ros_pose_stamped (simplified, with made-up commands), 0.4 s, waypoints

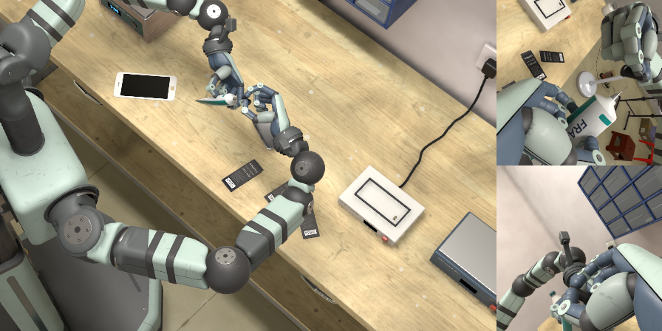R 479 -137 335, -63 78 3, 77 62 18, 0, tips 17 29 90, 16 45 92, 5 38 53, -8 36 47. L 450 -101 280, -75 -66 0, -48 54 69, 19, tips 13 -16 92, 14 -58 91, 5 -38 53, -8 -36 46. Camera -31 -900 1794, 26 38 -89, 85 -52 3
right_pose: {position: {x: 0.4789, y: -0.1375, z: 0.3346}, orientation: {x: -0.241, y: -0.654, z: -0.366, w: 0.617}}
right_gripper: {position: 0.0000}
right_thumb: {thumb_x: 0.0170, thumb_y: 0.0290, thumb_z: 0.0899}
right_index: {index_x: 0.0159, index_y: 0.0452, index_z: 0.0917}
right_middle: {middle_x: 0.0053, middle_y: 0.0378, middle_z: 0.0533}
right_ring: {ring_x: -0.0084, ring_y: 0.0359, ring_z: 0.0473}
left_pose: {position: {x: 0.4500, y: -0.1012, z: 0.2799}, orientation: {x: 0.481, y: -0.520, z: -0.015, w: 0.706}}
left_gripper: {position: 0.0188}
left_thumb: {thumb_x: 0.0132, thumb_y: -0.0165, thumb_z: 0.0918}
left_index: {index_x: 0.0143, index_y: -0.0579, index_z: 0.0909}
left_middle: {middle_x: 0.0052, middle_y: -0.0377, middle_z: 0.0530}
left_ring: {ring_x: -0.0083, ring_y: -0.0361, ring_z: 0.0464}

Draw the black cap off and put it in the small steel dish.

right_pose: {position: {x: 0.5105, y: -0.1323, z: 0.3058}, orientation: {x: -0.261, y: -0.776, z: -0.354, w: 0.452}}
right_thumb: {thumb_x: 0.0170, thumb_y: 0.0337, thumb_z: 0.0879}
right_index: {index_x: 0.0167, index_y: 0.0411, index_z: 0.0896}
right_middle: {middle_x: 0.0052, middle_y: 0.0378, middle_z: 0.0530}
right_ring: {ring_x: -0.0083, ring_y: 0.0349, ring_z: 0.0471}
left_pose: {position: {x: 0.4568, y: -0.0860, z: 0.2570}, orientation: {x: 0.545, y: -0.544, z: 0.005, w: 0.638}}
left_gripper: {position: 0.0035}
left_thumb: {thumb_x: 0.0135, thumb_y: -0.0219, thumb_z: 0.0894}
left_index: {index_x: 0.0161, index_y: -0.0490, index_z: 0.0877}
left_middle: {middle_x: 0.0052, middle_y: -0.0377, middle_z: 0.0529}
left_ring: {ring_x: -0.0082, ring_y: -0.0350, ring_z: 0.0477}
